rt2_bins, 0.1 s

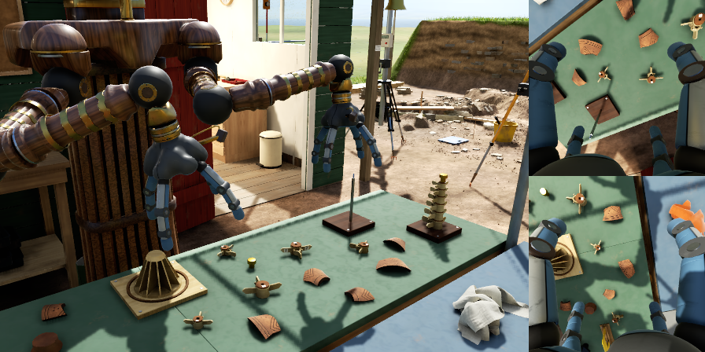R 702 -236 367, 8 23 -97, 44 -88 -18, 195, tips 0 -110 179, 109 0 179, 0 109 179, -109 0 179. L 635 380 344, 15 -2 -99, 16 -99 5, 195, tips 0 110 179, 110 0 179, 0 -110 179, -110 0 179. Base. Camera 1482 -744 769, -70 64 -33, 68 74 0

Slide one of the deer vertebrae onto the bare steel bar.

0 128 129 128 128 128 128 0 128 128 128 128 128 128 128 128 128 128 128 128 129 129 128 128 128 128 0 128 128 128 128 128 128 128 128 128 128 128 128 123 142 138
